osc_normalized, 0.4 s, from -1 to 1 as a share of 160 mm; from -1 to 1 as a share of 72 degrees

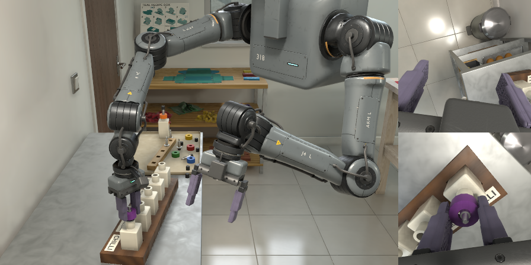R 561 -76 1004, 0 0 -100, 97 25 0, 36. L 490 220 1142, 33 1 -94, 50 -85 17, 94. Camera 967 874 1640, -52 -77 -36, -82 57 -1

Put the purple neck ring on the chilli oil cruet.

[-0.002, 0.002, -0.094, 0.000, 0.000, 0.000, 1.00, 0.000, 0.000, 0.000, 0.000, 0.000, 0.000, -1.00]
